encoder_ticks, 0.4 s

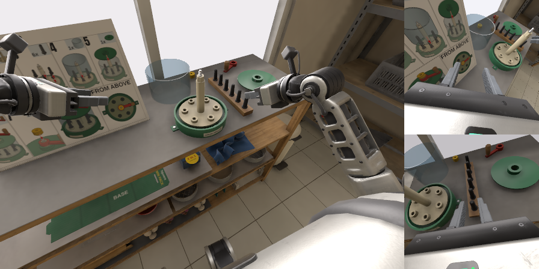R joints -3 37 17 124 -137 71 2, 468 -355 88, 80 11 -60, 13 -99 0, 28. L joints 71 50 -71 108 -106 43 8, 533 83 156, 52 -63 -57, -77 -64 0, 52. Torso joints 325. Base. Head -23 49. Camera 112 -30 414, 60 -25 -76, -39 -92 0
2018,2464,2246,3464,491,2855,2070,28,2858,2619,1244,3282,842,2541,2135,52,325,0,0,2048,1790,2607

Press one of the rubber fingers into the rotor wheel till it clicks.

2027,2444,2203,3418,455,2811,2053,28,2858,2619,1244,3282,842,2541,2135,52,325,0,0,2048,1790,2607
